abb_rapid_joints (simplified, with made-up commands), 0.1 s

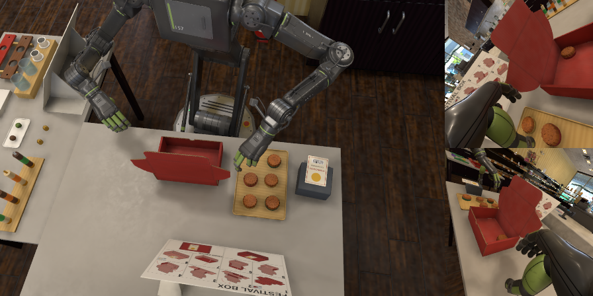R joints 16 40 -7 113 79 -76 -20, 428 -182 956, -3 32 -95, 63 74 23, 57, tips 15 11 124, 21 83 125, 4 83 125, -12 83 121, -27 85 109. L joints 16 73 -23 116 67 -46 -3, 459 316 950, 19 2 -98, -81 56 -14, 76, tips 15 -1 124, 23 -92 125, 6 -92 125, -10 -40 66, -21 -39 59. Torso joints 459. Base. Camera 917 401 2011, -41 -16 -90, -29 96 -4
T_ROB_R: MoveAbsJ [16.4,39.6,-7.4,112.9,78.6,-76.3,-20.0], v10, fine, tool0;
T_ROB_R: g_MoveTo 56.9;
T_ROB_R: Set_thumb [14.9,11.2,124.1];
T_ROB_R: Set_index [21.0,82.9,125.4];
T_ROB_R: Set_middle [4.3,83.2,125.4];
T_ROB_R: Set_ring [-12.4,83.0,121.5];
T_ROB_R: Set_little [-27.1,85.1,109.3];
T_ROB_L: MoveAbsJ [16.0,72.9,-23.0,116.2,67.4,-46.2,-3.0], v10, fine, tool0;
T_ROB_L: g_MoveTo 75.6;
T_ROB_L: Set_thumb [14.9,-1.3,124.3];
T_ROB_L: Set_index [23.5,-91.7,125.3];
T_ROB_L: Set_middle [6.3,-92.2,125.5];
T_ROB_L: Set_ring [-10.0,-39.7,65.8];
T_ROB_L: Set_little [-21.1,-39.1,59.3];
Set_torso [459.3];
Set_base [0.0,0.0,0.0];

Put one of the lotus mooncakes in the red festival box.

T_ROB_R: g_MoveTo 57.0;
T_ROB_R: Set_thumb [15.0,10.9,124.1];
T_ROB_R: Set_index [21.0,83.1,125.4];
T_ROB_R: Set_middle [4.4,83.4,125.4];
T_ROB_R: Set_ring [-12.4,82.4,121.5];
T_ROB_L: MoveAbsJ [22.0,67.1,-26.0,105.2,71.1,-48.1,-15.8], v500, fine, tool0;
T_ROB_L: Set_thumb [14.8,-1.6,124.3];
T_ROB_L: Set_index [23.5,-91.8,125.3];
T_ROB_L: Set_middle [6.2,-91.5,125.5];
T_ROB_L: Set_ring [-10.1,-39.5,65.6];
T_ROB_L: Set_little [-21.6,-39.1,59.6];
Set_base [0.1,0.0,0.0];
